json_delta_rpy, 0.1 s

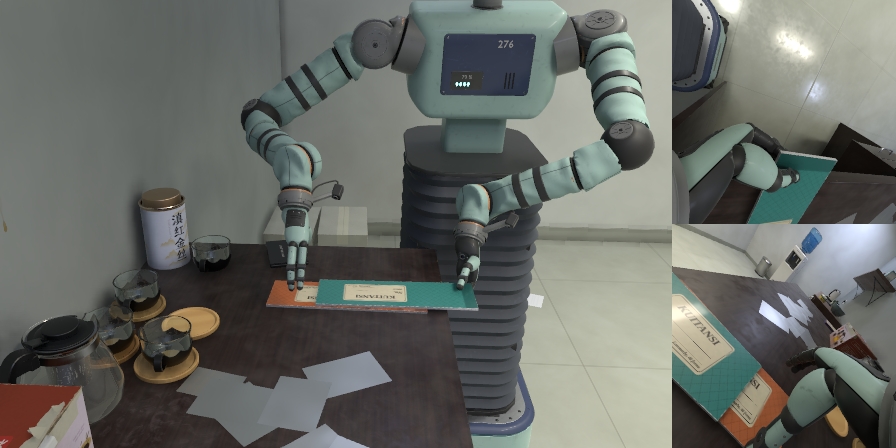R 468 -363 48, 4 1 -100, 100 1 4, 81, tips 13 -15 101, 18 94 102, 3 94 103. L 440 -70 8, 94 -35 -7, 7 -2 100, 3, tips 13 -32 105, 18 -47 106, 4 -48 106. Camera 1422 -229 551, -92 -7 -39, -7 100 0

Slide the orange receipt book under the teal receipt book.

{"right": {"position": {"x": 2.3, "y": 22.2, "z": 1.7}, "rotation": {"roll": 0.1, "pitch": -1.3, "yaw": 0.5}}, "left": {"position": {"x": -1.0, "y": 0.5, "z": 0.4}, "grip": 0.11, "thumb": {"thumb_x": 0.0, "thumb_y": 2.5, "thumb_z": 0.0}, "index": {"index_x": 0.0, "index_y": -2.5, "index_z": 0.1}, "middle": {"middle_x": 0.0, "middle_y": -2.0, "middle_z": 0.1}}}
